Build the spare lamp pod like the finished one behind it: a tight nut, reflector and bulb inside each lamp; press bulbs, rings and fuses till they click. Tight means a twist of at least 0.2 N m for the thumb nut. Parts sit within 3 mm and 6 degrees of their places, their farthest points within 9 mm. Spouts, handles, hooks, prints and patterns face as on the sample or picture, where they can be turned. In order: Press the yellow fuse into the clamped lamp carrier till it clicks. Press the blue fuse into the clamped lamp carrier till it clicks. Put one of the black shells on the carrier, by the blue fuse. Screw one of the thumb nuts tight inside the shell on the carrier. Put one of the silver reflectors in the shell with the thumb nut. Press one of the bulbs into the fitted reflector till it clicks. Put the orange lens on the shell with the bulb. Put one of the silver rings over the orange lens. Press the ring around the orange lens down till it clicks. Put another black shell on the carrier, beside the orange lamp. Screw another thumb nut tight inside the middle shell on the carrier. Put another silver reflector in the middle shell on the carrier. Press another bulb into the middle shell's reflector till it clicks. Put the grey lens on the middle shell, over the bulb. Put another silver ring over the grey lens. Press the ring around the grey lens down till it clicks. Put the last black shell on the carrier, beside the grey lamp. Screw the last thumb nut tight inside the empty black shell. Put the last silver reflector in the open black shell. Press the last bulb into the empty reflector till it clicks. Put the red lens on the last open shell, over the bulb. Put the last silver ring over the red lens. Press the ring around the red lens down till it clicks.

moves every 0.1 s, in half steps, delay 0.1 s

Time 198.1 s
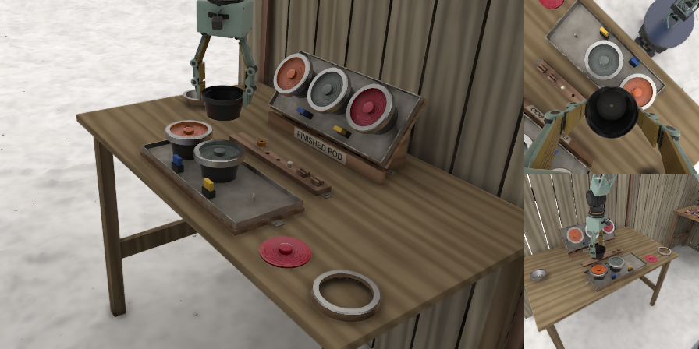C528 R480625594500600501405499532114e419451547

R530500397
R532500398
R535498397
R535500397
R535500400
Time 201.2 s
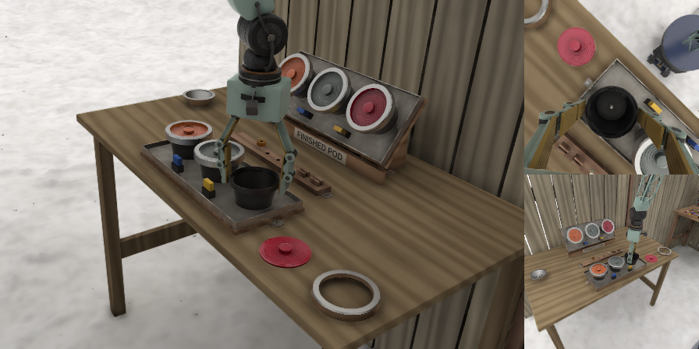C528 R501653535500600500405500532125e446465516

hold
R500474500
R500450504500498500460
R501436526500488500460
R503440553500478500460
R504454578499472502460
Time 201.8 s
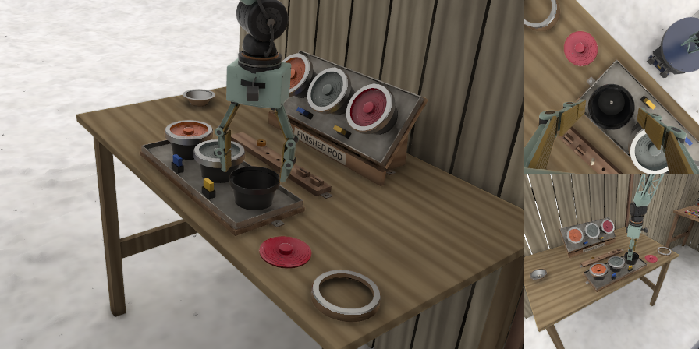C528 R501642539501600500403500526116e440457518

R505470592499468502460
R507488600500466500460
R506494602500466500460
R506496602502468501471
R508502603503468499500
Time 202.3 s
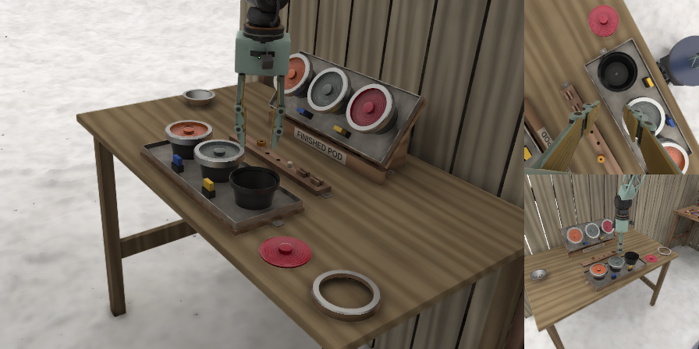C528 R502636565500600499400500495044e436461533

R506504602503466499500
R506502602503466499500
R507506600503468499500
R505512599504468498500
R505524596504468498500
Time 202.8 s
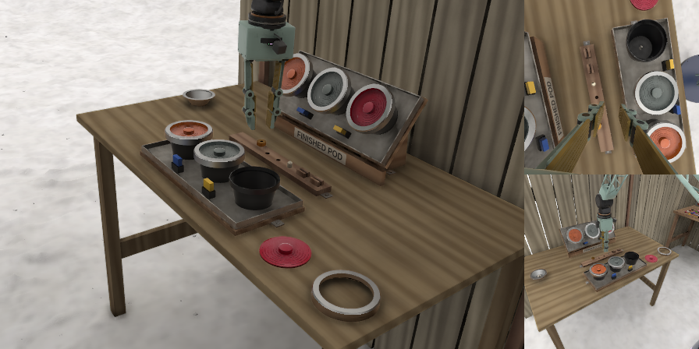C528 R504637593499600498407499464037e433471549

R506536590504468498500
R505552569503470499500
R504558544504476498500
R502550520
R501538505504496498500
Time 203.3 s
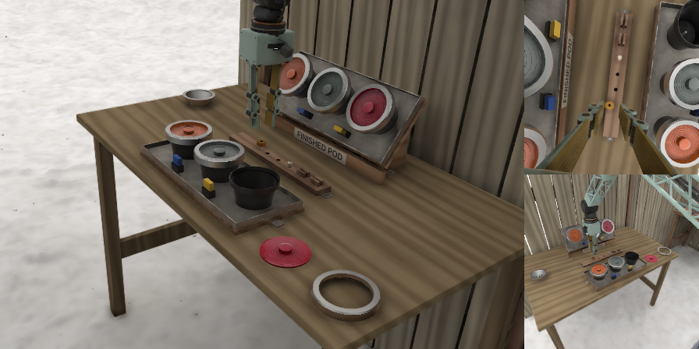C528 R505648612499600498419498441037e435486560

R503518499
R501508498
hold
hold
R501518498
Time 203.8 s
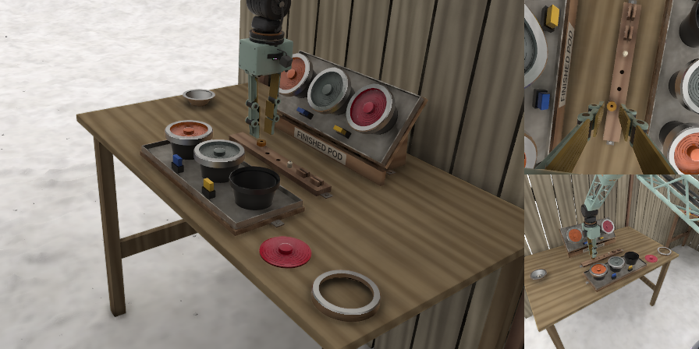C528 R505652612500600500420500440037e435488560

R501534498
R500538500
R500526500
R498512499
R500506500
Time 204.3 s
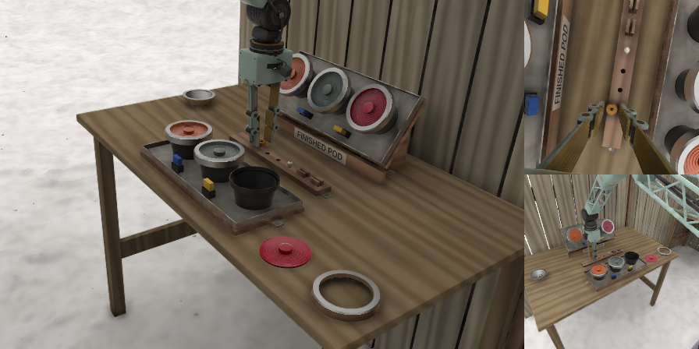C528 R505659612500600500420500440037e437493561

hold
R500500500500500500480
R500500500
hold
hold
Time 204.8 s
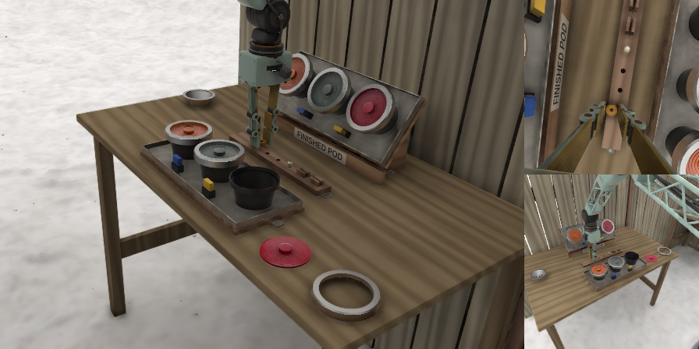C528 R505659612500600500420500440026e437493561

hold
hold
hold
hold
R499476497500498500500
R499450490500494500500
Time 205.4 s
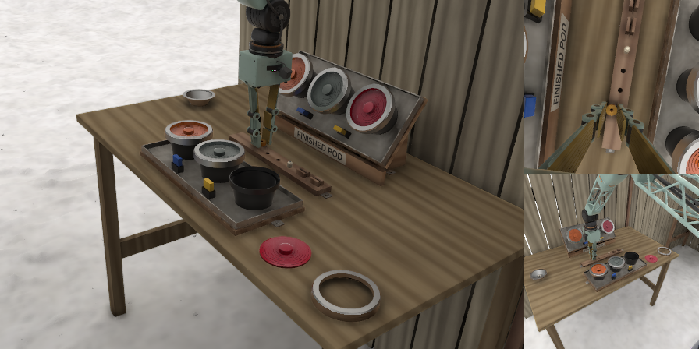C528 R505658612500600500420500440025e436491561

R498434468500482500500
R497440447499472502500
R495452427501466503500
R494464417498466503500
R496474411498466503500
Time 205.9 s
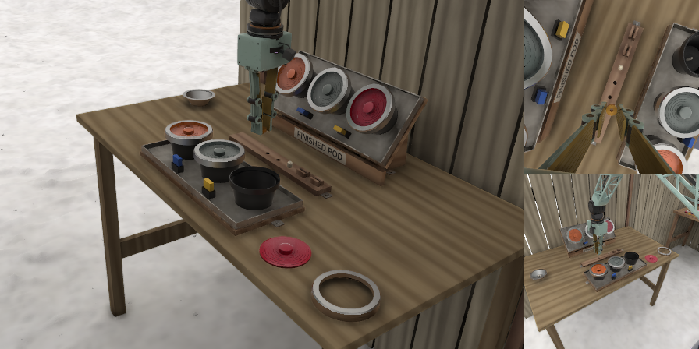C528 R504643596501600501438502421025e435474550

R496480411496466502500
R495486408497466501500
R495490408497466501500
R495490408496466502500
R495490408496466502500
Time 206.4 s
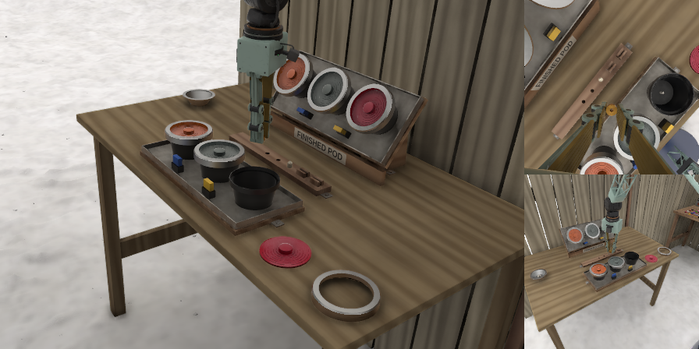C528 R503639571501600501468501405025e436463535

R494490410496466502500
R495490408497466501500
R495494408497466501500
R494498410499468502500
R494504417499470502500
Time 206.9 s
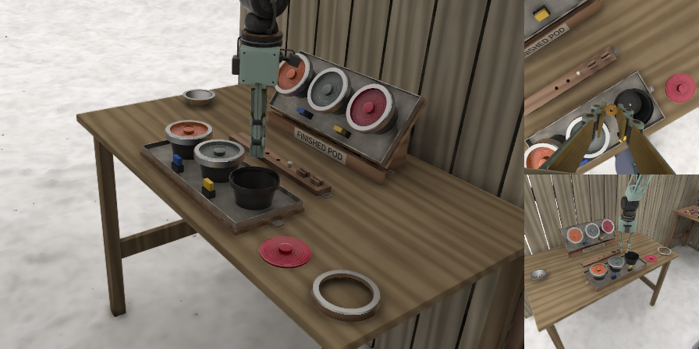C528 R501637546501600501500501400025e438456520

R495512427496474502500
R498522457497486501500
R499526483497496501500
R499518497
hold
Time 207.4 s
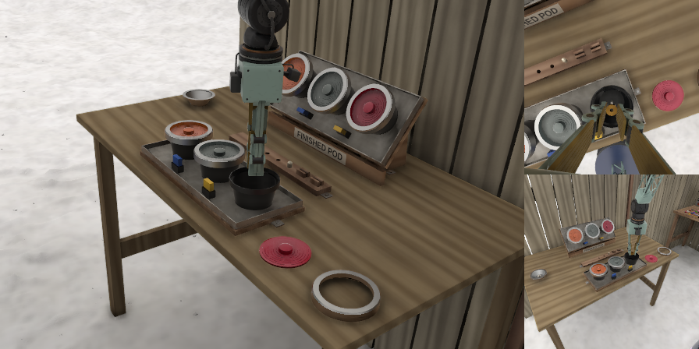C528 R501642535500600500512500401025e442458514

R500498500
hold
R500504500
R500518500
R500536500
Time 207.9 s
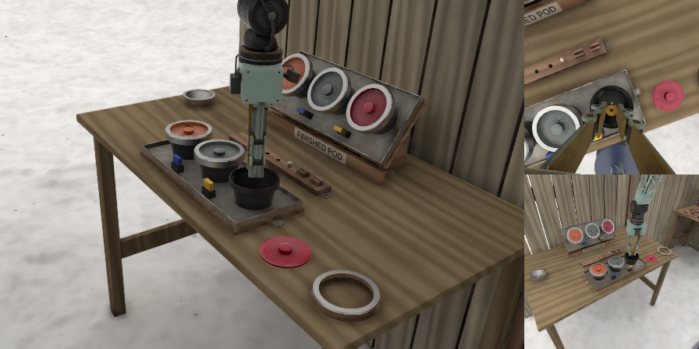C528 R501644535500600500512500401025e442459514

R500550500
R500552500
R500538500
R499524502
R500514500
